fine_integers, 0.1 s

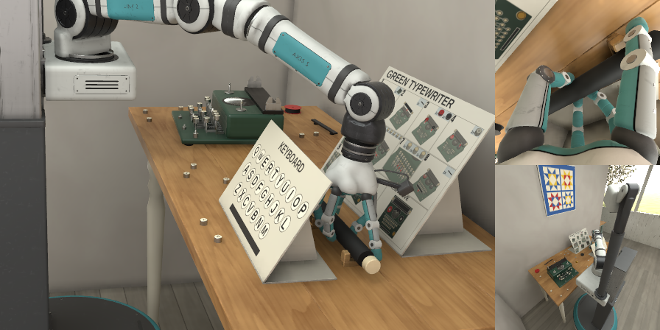R 478 -591 25, -12 0 -99, -99 0 12, 26, tips 0 -22 144, 98 -32 141, 11 17 145, -11 17 145, -98 -32 140. Base. Camera -56 -1742 580, 27 90 -33, 96 -27 7
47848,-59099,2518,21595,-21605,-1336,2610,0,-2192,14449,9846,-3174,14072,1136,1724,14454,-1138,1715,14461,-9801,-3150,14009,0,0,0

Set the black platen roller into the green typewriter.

47888,-58594,3709,21596,-21606,-1329,1134,0,-71,13212,9579,-3083,14203,199,146,13509,-219,54,13455,-9157,-3002,14355,4,-4,-1
